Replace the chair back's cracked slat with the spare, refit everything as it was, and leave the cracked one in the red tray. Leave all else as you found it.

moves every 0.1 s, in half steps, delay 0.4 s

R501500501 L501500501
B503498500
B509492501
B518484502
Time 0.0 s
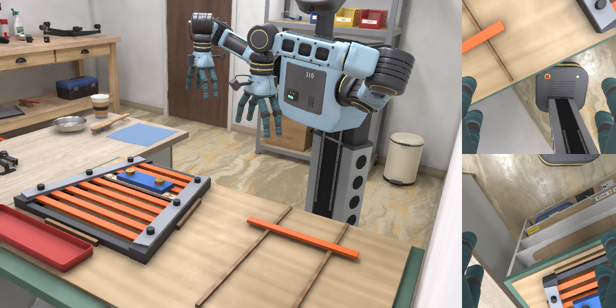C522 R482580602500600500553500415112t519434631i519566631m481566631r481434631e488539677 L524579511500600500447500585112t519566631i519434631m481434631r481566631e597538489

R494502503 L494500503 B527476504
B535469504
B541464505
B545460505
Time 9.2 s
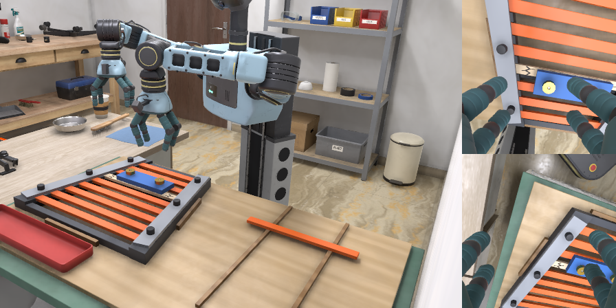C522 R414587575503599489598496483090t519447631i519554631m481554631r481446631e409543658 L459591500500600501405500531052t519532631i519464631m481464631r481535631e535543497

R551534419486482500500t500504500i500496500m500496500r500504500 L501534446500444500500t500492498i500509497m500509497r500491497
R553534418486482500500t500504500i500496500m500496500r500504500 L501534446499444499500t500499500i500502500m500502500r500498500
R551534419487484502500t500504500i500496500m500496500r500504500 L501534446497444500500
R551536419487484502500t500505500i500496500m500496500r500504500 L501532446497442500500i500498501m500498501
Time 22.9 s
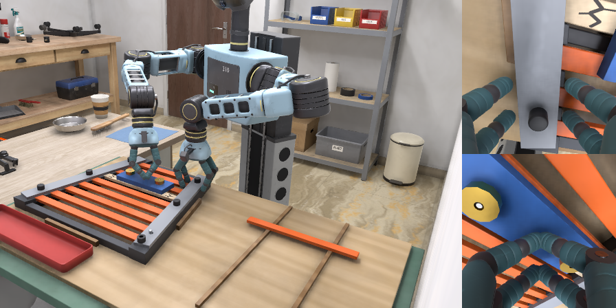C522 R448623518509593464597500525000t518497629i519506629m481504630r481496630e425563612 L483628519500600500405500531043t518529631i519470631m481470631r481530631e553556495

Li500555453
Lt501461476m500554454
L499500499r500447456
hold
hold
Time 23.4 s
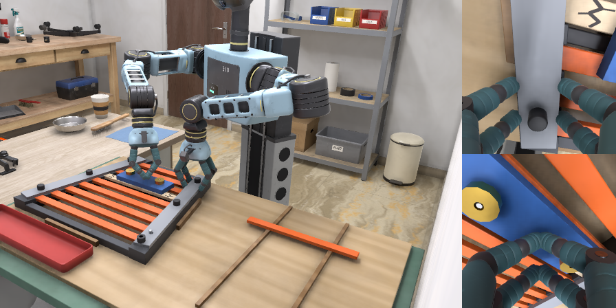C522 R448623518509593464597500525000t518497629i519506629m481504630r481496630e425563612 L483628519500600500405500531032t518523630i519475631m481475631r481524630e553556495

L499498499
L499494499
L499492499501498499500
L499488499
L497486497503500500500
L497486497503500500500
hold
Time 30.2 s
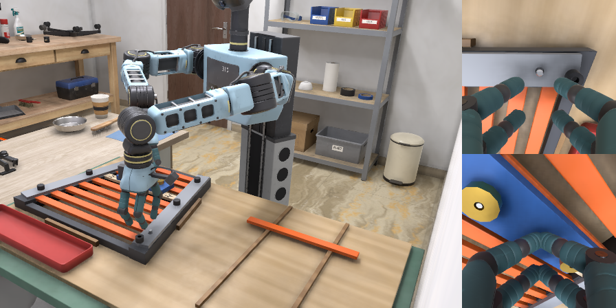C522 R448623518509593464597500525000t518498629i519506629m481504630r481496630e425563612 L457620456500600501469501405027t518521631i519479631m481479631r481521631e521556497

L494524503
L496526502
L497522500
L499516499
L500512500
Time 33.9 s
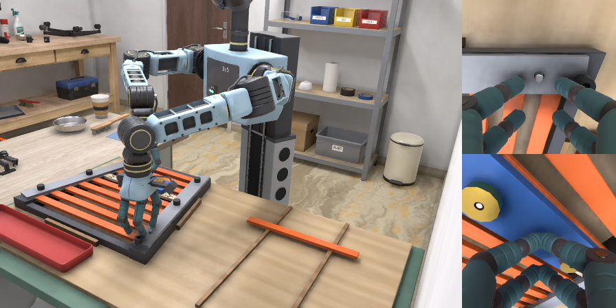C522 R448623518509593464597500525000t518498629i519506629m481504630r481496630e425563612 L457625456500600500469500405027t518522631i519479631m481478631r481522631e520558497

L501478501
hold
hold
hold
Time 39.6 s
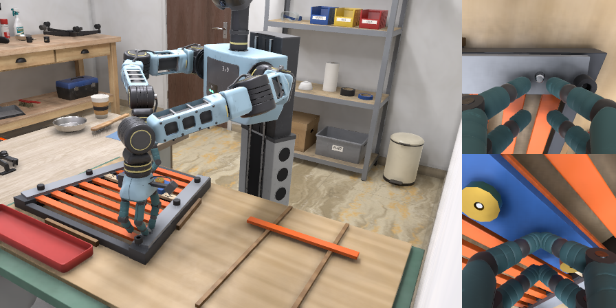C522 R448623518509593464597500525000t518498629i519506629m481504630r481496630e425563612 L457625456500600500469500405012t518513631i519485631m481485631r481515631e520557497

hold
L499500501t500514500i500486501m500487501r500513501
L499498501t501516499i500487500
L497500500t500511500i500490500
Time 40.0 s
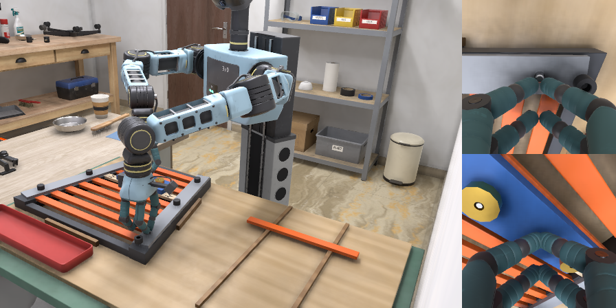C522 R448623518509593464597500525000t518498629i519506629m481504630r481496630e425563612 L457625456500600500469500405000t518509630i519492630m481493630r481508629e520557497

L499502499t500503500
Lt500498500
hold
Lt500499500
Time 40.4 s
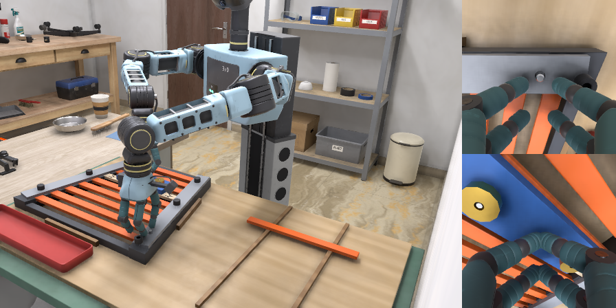C522 R448623518509593464597500525000t518498629i519506629m481504630r481496630e425563612 L457625456500600500469500405025t519522631i519481631m481482631r481519631e520557497

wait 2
Lt500495500i500505500m500506500r500495500
hold
Lt500495500i500505500r500495500
Lt500495500i500505500m500506500r500495500
Lt500495500i500505500m500506500r500495500
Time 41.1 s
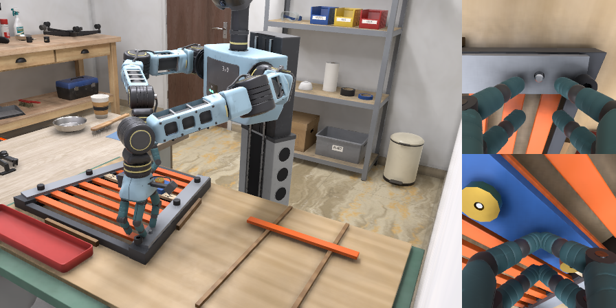C522 R448623518509593464597500525000t518498629i519506629m481504630r481496630e425563612 L457625456500600500469500405025t519521631i519479631m481479631r481521631e519557497

Lt500495500i500505500r500495500
Lt500499500i500501500m500502500r500499500
Lt500492497i500513495m500513494r500487495
Lt500499500i500501500m500502500r500498500
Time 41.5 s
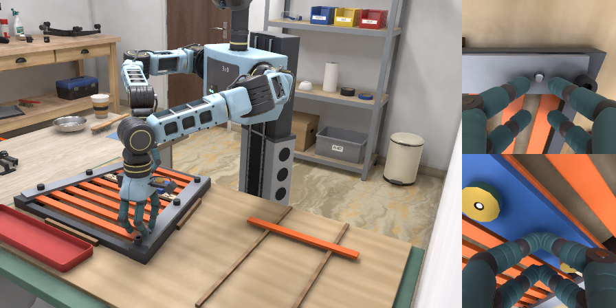C522 R448623518509593464597500525000t518498629i519506629m481504630r481496630e425563612 L457625456500600500469500405014t519515631i519485631m481486631r481516631e519557497

Lt500492496i500513494m500513494r500487494
Lt500495498i500509496m500509496r500491496
Lt500497499i500505498m500505498r500495498
hold
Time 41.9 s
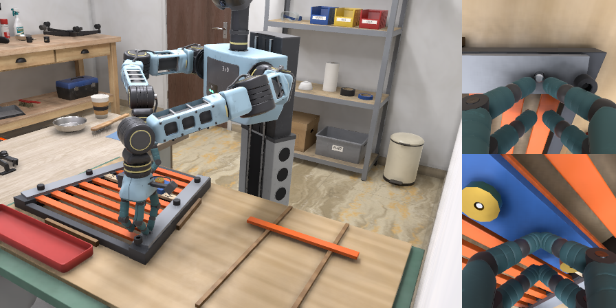C522 R448623518509593464597500525000t518498629i519506629m481504630r481496630e425563612 L457625456500600500469500405001t519509630i519492630m481493629r481509630e519557497

L500502500
Lt500502501i500498501m500500501r500500501
Lt500499500i500502500m500504499r500496499
Lt500501500i500501500m500501499r500498499
L500500500i500501500m500499499r500499499
L500498500t500501500i500498500m500497500r500501500
L500500500t500503500i500496500m500495500r500504500
L500502500t500505500i500494500m500494500r500506500
Lt500512501i500485501m500488501r500512501
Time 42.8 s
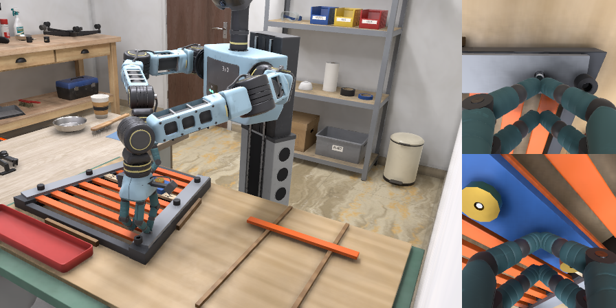C522 R448623518509593464597500525000t518498629i519506629m481504630r481496630e425563612 L457625456500600500469500405000t519508629i519495629m481494630r481508630e519557497

Lt500511501i500487502m500489501r500511501
Lt500508501m500491501r500509501
Lt500504501i500495501
Lm500497500
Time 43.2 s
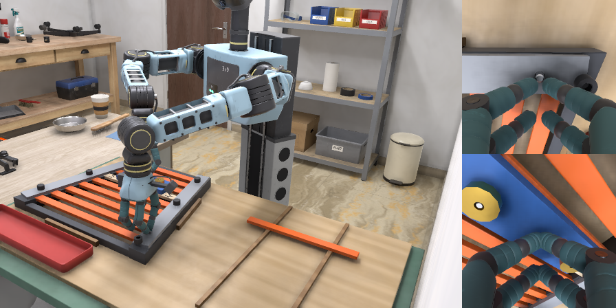C522 R448623518509593464597500525000t518498629i519506629m481504630r481496630e425563612 L457625456500600500469500405009t519514630i519488629m481487630r481513630e520557497

hold
Lt500499500m500500501
L497500500t500499500m500501500
Lm500501500
hold
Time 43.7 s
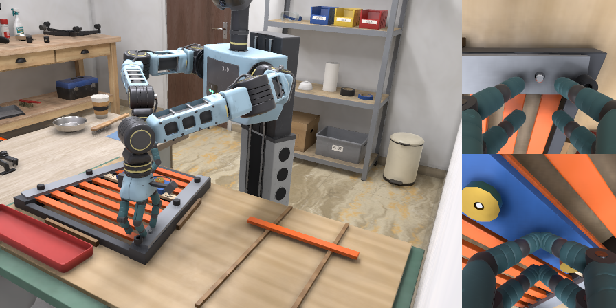C522 R448623518509593464597500525000t518498629i519506629m481504630r481496630e425563612 L457625456500600500469500405028t519522631i519478631m481478631r481522631e520557497

hold
L500490500
L499478501
L499470501
L499468501
L499478501
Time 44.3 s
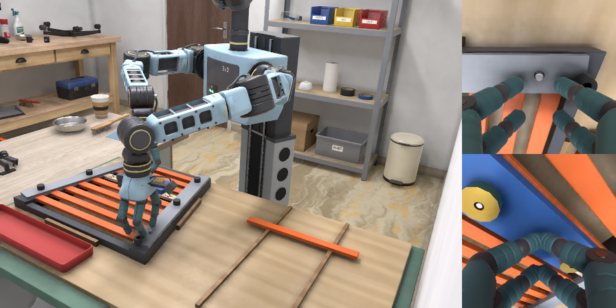C522 R448623518509593464597500525000t518498629i519506629m481504630r481496630e425563612 L456625456500600500469500405027t519521631i519478631m481479631r481522631e519557497

hold
hold
hold
L500500500
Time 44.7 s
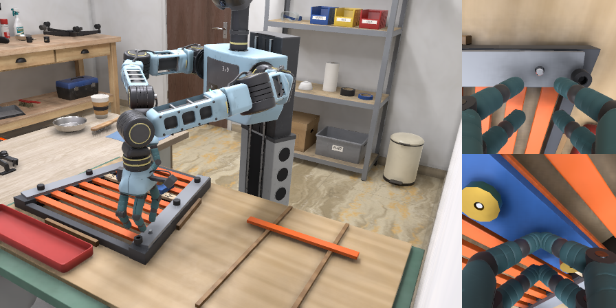C522 R448623518509593464597500525000t518498629i519506629m481504630r481496630e425563612 L456620456500600500469500405027t519521631i519478631m481479631r481522631e520555497

hold
L500506500499502501500
L497514500
L497522500
L497526500
L497526500
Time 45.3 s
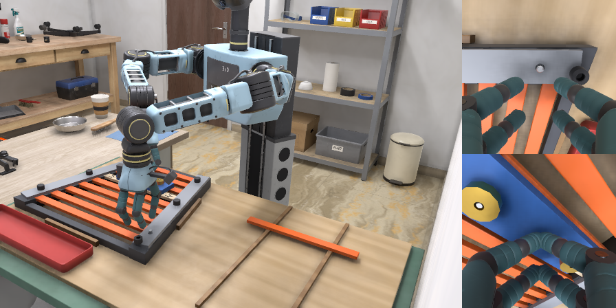C522 R448623518509593464597500525000t518498629i519506629m481504630r481496630e425563612 L456619456500600500469500405027t519521631i519478631m481479631r481522631e520555497

L499520501
L499514501
L499510501
hold
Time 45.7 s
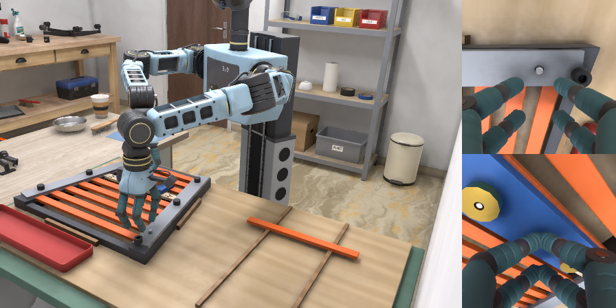C522 R448623518509593464597500525000t518498629i519506629m481504630r481496630e425563612 L456622456500600499468499405027t519521631i519478631m481479631r481522631e520556497

hold
hold
hold
Lt500495500i500505500m500505500r500495500
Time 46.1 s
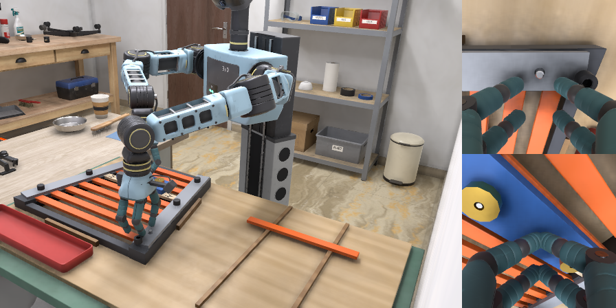C522 R448623518509593464597500525000t518498629i519506629m481504630r481496630e425563612 L456625456500600499468499405027t519521631i519478631m481479631r481522631e520557497

hold
Lt500495500m500505500
Lt500495500i500505500m500505500r500495500
Lt500495500i500505500m500505500r500495500
Lt500495500m500505500r500495500
Lt500496500i500505500m500504500r500495500
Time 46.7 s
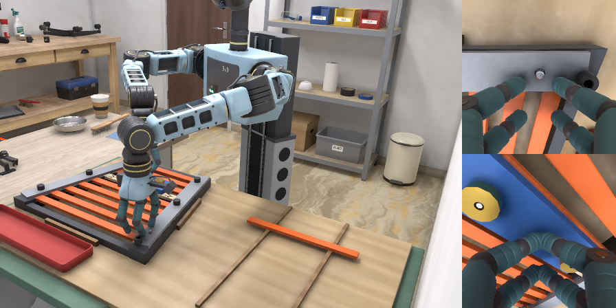C522 R448623518509593464597500525000t518498629i519506629m481504630r481496630e425563612 L456625457500600499468499405019t519517631i519482631m481482631r481518631e520557497

Lt500493498i500509497m500510497r500491497
Lt500482490i500527485m500527485r500473485
Lt500475484i500536474m500536474r500464474
Lt500504502i500496502m500495502r500504502
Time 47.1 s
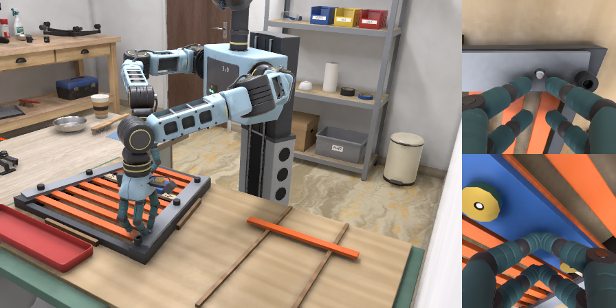C522 R448623518509593464597500525000t518498629i519506629m481504630r481496630e425563612 L456625457500600499468499405010t519512631i519486631m481487631r481514631e520557497

Li500495503
Lt500505503i500495503
hold
hold
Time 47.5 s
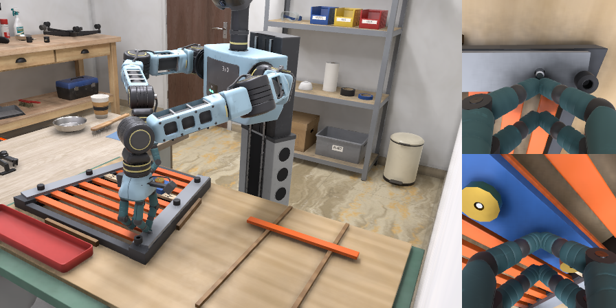C522 R448623518509593464597500525000t518498629i519506629m481504630r481496630e425563612 L456625457500600499468499405000t519505628i519495628m481495628r481505628e520557497

L500498500t500514500i500488501m500488501r500512501
Lt500516499i500488500m500488500
Lt500513499m500490500r500510500
L500502500t500503500
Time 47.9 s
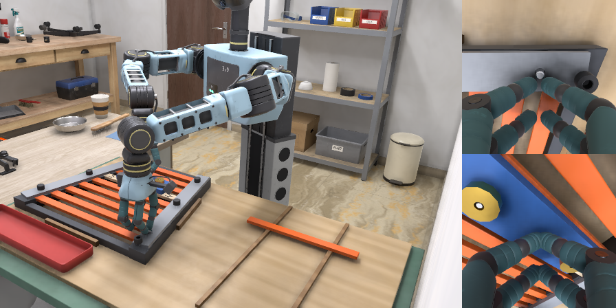C522 R448623518509593464597500525000t518498629i519506629m481504630r481496630e425563612 L456625457500600499468499405003t519509631i519490631m481490631r481510631e520557497

hold
Lt500498501
hold
Lt500499500
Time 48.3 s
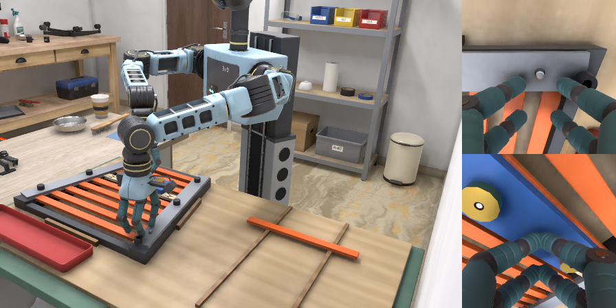C522 R448623518509593464597500525000t518498629i519506629m481504630r481496630e425563612 L456625457500600499468499405028t519524630i519480631m481480631r481520631e520557497

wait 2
Lt500495500i500505500m500505500r500495500
hold
Lt500495500m500505500
Lt500495500i500505500m500505500r500495500
Lt500495500i500505500m500505500r500495500
Lt500495500m500505500r500495500
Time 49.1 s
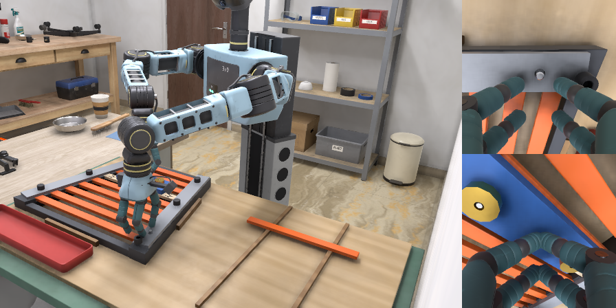C522 R448623518509593464597500525000t518498629i519506629m481504630r481496630e425563612 L456625456500600499468499405021t519519631i519481631m481481631r481519631e520557497

Lt500496500i500505500m500505500r500495500
Lt500496498i500506498m500506498r500494498
Lt500488495i500518492m500518492r500482492
Lt500481490i500527484m500527484r500473484
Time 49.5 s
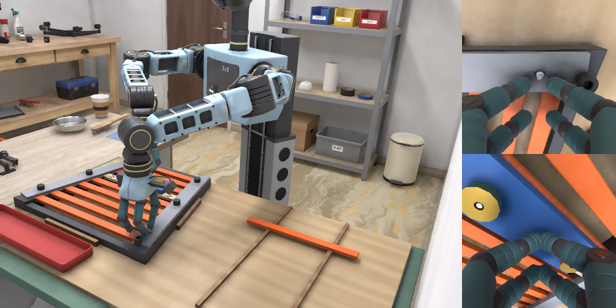C522 R448623518509593464597500525000t518498629i519506629m481504630r481496630e425563612 L456625456500600499468499405012t519514631i519486631m481486631r481514631e520557497

Lt500485492i500522487m500522487r500478487
Lt500504502i500495503m500495502r500505502
Lt500505502i500494503
Lt500505502m500494502r500506502
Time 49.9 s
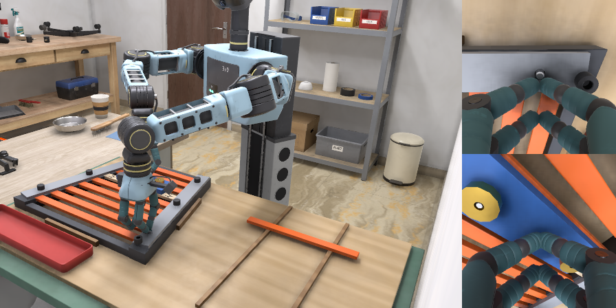C522 R448623518509593464597500525000t518498629i519506629m481504630r481496630e425563612 L456625456500600499468499405000t519506629i519495628m481494629r481506629e520557497

Lm500497501r500503501
hold
Lt500508501i500492501m500492501r500508501
Lt500511500i500489500m500489500r500511500
L497498500i500490500m500490500r500510500
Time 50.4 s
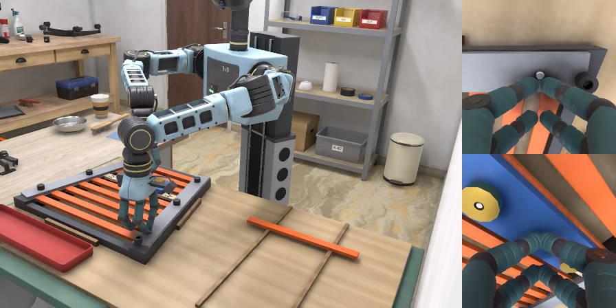C522 R448623518509593464597500525000t518498629i519506629m481504630r481496630e425563612 L456625456500600499468499405003t519510630i519491630m481491630r481509630e520557497

Lt500505500i500491500r500506500
L499502501i500496500
L500504500i500499500
hold
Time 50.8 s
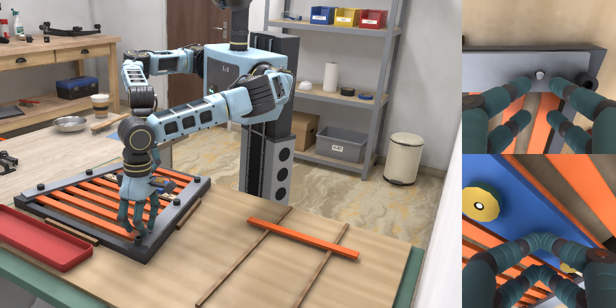C522 R448623518509593464597500525000t518498629i519506629m481504630r481496630e425563612 L456625456500600499468499405019t519519631i519483631m481483631r481517631e520557497

hold
hold
hold
Li500501500
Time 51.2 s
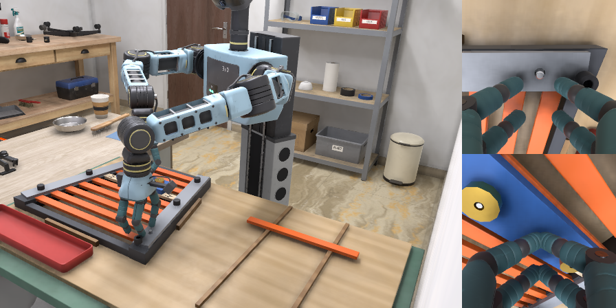C522 R448623518509593464597500525000t518498629i519506629m481504630r481496630e425563612 L456625456500600499468499405028t519522631i519478631m481479631r481521631e520557497

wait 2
Lt500495500i500505500m500505500r500495500
hold
Lt500495500i500505500
Lt500495500i500505500m500505500r500495500
Lt500495500i500505500m500505500r500495500
Lt500495500i500505500r500495500
Lt500496500i500505500m500505500r500495500
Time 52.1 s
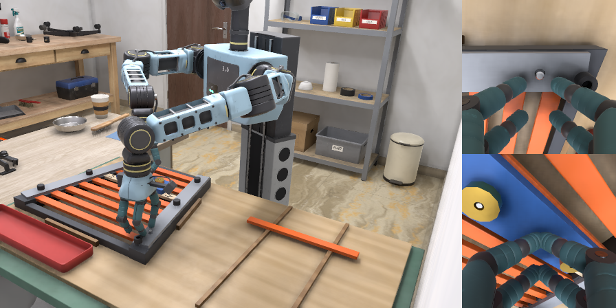C522 R448623518509593464597500525000t518498629i519506629m481504630r481496630e425563612 L456625456500600499468499405020t519518631i519481631m481482631r481518631e520557497

Lt500493497i500510496m500509496r500491496
Lt500481490i500527485m500527485r500473485
Lt500474484i500536474m500536474r500464474
Lt500483490i500526483m500527482r500473482
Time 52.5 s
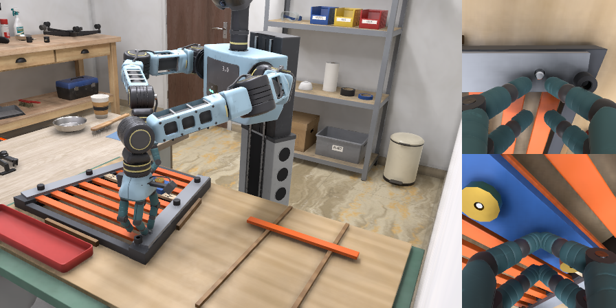C522 R448623518509593464597500525000t518498629i519506629m481504630r481496630e425563612 L456625456500600499468499405010t519512631i519486631m481487631r481513631e520557497

Lt500504502i500496502m500497502r500503502
L500502500t500501501i500501500m500501500r500498500
Lt500499500i500503499m500503499r500496499
Lr500495498
Lt500499500i500502500m500504499r500496499
Li500501500m500503499r500497499
L500498500t500504501i500497501m500498500r500502500
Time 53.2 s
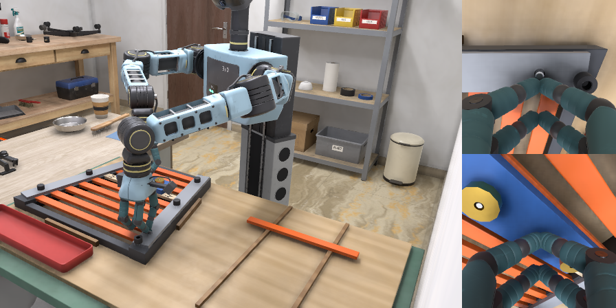C522 R448623518509593464597500525000t518498629i519506629m481504630r481496630e425563612 L456625456500600499468499405000t519506629i519495628m481493629r481506629e520557497

Lt500512501i500488502m500490501r500511501
Lt500517501i500482502m500484501r500517501
L499502501t500514501i500484502
Lm500490501r500510501
hold
Li500497500
L499502499i500497500m500499500r500501500
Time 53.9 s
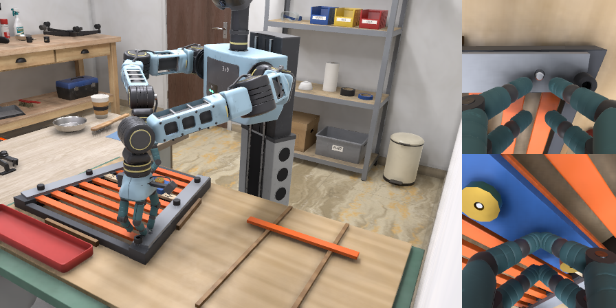C522 R448623518509593464597500525000t518498629i519506629m481504630r481496630e425563612 L456625456500600499468499405025t519521631i519481631m481481631r481519631e520557497

hold
hold
Li500498501
Lt500498500i500503500m500504499r500496499
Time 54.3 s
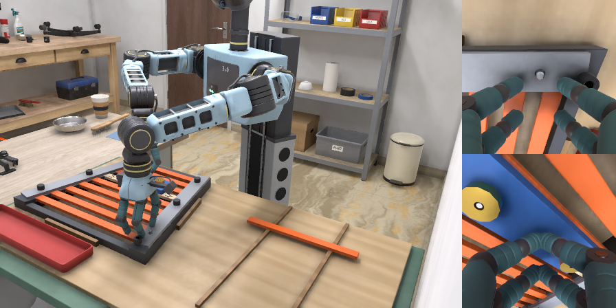C522 R448623518509593464597500525000t518498629i519506629m481504630r481496630e425563612 L456625456500600499468499405031t519524631i519477631m481476631r481523631e520557497

Lt500488497i500518495m500519494r500481494
L499502499t500479492i500531486m500531486r500468486
Lt500501501i500498501m500498501r500502501
Lt500508503i500488504
L500500500
hold
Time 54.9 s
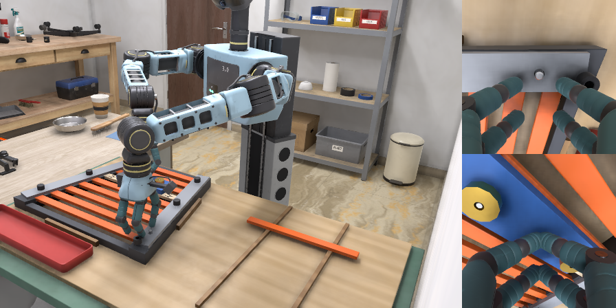C522 R448623518509593464597500525000t518498629i519506629m481504630r481496630e425563612 L456625456500600499468499405025t519521631i519480630m481480630r481519630e520557497

Lt500503501
Lt500502500
L499494501r500501500
L499482501i500498500
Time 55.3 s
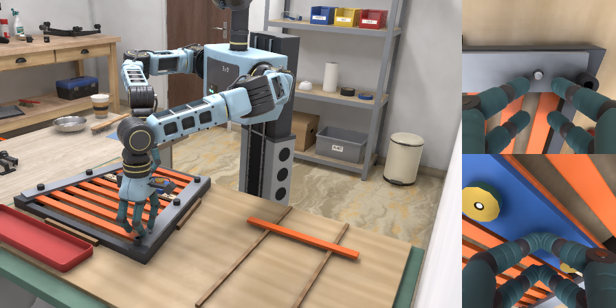C522 R448623518509593464597500525000t518498629i519506629m481504630r481496630e425563612 L456625456500600499468499405023t519520631i519481631m481481630r481519631e519557497

L499472504i500499500
L499466504t500499500
L499474504
hold
hold
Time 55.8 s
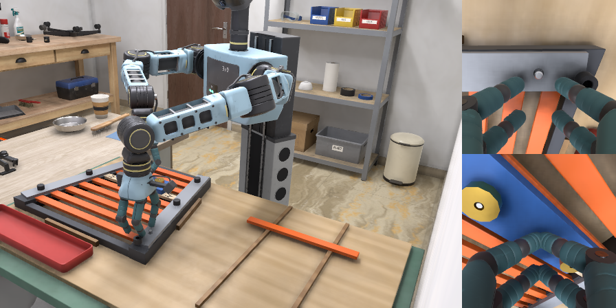C522 R448623518509593464597500525000t518498629i519506629m481504630r481496630e425563612 L456624456500600499468499405028t519522631i519479631m481479631r481521631e520557497

hold
hold
hold
L512502473503500508500t500502500i500499500m500498500r500502500
